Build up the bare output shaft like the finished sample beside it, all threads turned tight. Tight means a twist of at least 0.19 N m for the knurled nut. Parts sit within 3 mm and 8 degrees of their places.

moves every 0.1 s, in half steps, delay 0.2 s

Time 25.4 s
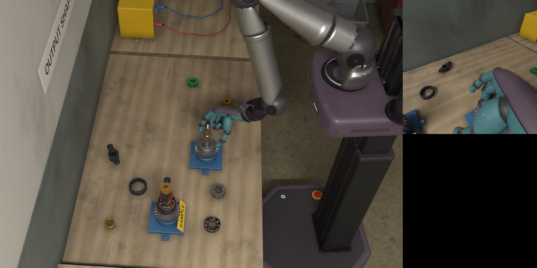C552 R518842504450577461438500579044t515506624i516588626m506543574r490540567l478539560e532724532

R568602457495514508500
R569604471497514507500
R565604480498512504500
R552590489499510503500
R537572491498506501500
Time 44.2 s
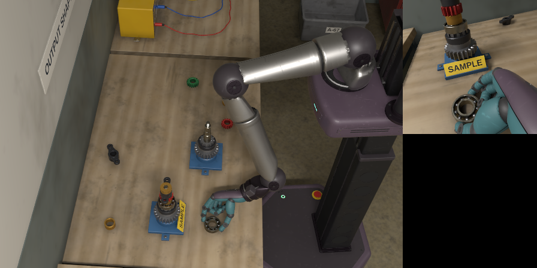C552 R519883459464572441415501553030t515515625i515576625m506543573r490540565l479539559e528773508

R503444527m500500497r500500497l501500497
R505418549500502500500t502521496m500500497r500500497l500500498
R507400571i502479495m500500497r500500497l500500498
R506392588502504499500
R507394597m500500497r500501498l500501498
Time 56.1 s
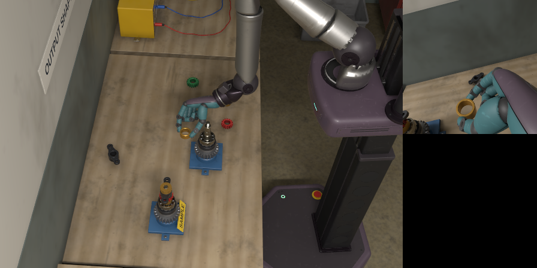C552 R502833516461567437415500552017t515523624i515566625m507545563r490543556l478541551e542716557

R558500544
R540504529500504500500
R522504517
hold
hold
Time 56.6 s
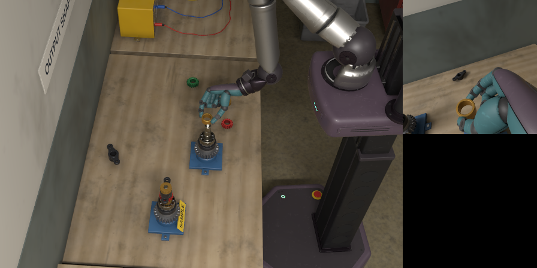C552 R515832526457567439418499557017t515523624i515566625m507545563r490543556l478541551e545717564

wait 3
R502500499
hold
hold
R500514500
R498530501
R498552501
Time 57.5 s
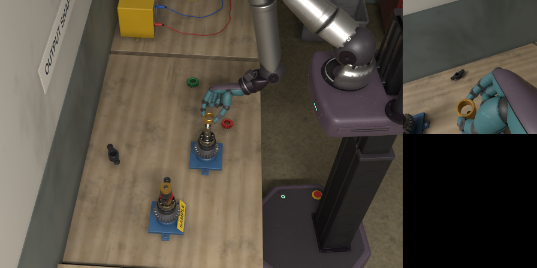C552 R515834526457567439418499557017t515523624i515566625m507545563r490543556l478541551e545718565

R498564501
R501570502
R503568501
R503558501
R503546501
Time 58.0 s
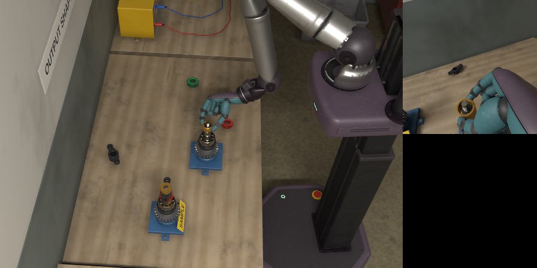C552 R515846526457567439418500557017t515523624i515566625m507545563r490543556l478541551e539733567

R503538501e485540495
R503532501e488532496
R502522499
hold
hold
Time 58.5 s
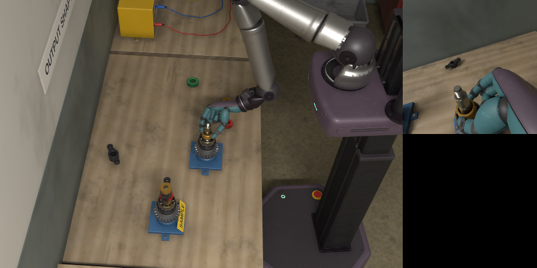C552 R515854526457567439418499557017t515523624i515566625m507545563r490543556l478541551e536742567

hold
Rt501511498i502489497
R502498499t499500500i500499500
Rt500498500i500502500
R503498501t500496500i500504500
R511492514500498500500t500490500i500512500m500499503r500499502l500499501
R524488534502496499500t500484500i500519500m500499506r500497503l501497503
R546492561503494498500t500490500i500514500m500500506r500499505l501498505
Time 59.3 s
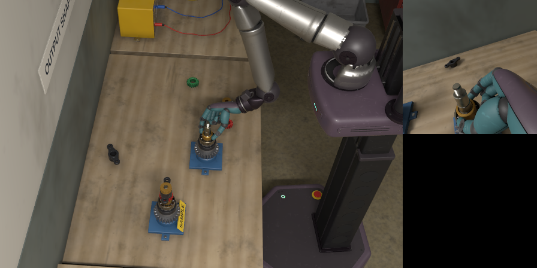C552 R515854527457567439418500557026t515518624i515572626m507544563r490543556l478541551e537742567

R564504583505490497500m500500506r500499504
R576520599505486497500m500500505l500500502
R575534608507482496500m500500504r500500502l500500502
R564544616507482496500r500500502
R551550622508482495500r500500502
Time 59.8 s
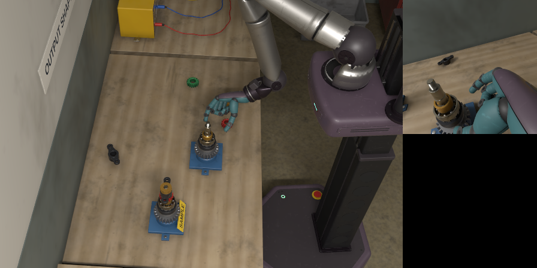C552 R527856543463570438414499551042t515508624i515586626m507544573r490541562l478539556e542742577

R541556621508484495500m500500501r500500502l501500502
R540560612508486495500r500500502
R534558587507490496500r500500502
R527552561l500500501
R516534533
